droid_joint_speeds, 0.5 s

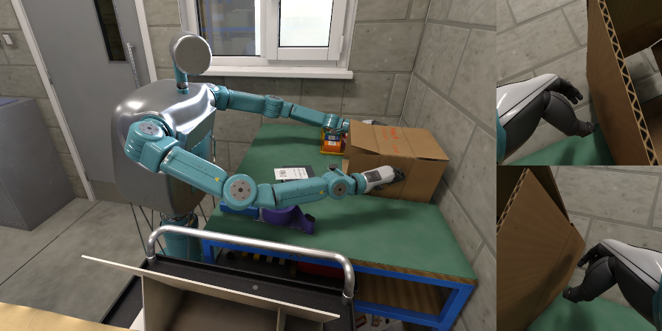R joints 75 6 -49 44 31 -7 39, 819 -26 917, 57 56 -60, 74 -4 67, 36, tips 15 11 125, 15 81 125, 6 44 74. L joints 86 33 -84 37 38 16 62, 834 307 915, 70 -38 -61, -67 -5 -74, 54, tips 15 -12 124, 21 -81 125, 4 -82 125. Torso joints 198. Base. Camera 566 -849 1409, -23 84 -49, 97 24 -3

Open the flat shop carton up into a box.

[0.03, -0.04, -0.03, -0.05, 0.02, 0.02, 0.00, 0.62, 0.000, 0.000, 0.000, 0.000, 0.000, 0.000, 0.000, 0.000, 0.000, -0.08, 0.04, 0.20, 0.17, 0.03, -0.14, -0.20, 0.43, 0.000, 0.000, 0.000, 0.000, 0.000, 0.000, 0.000, 0.000, 0.000, 0.000, 0.000, 0.000, 0.000]
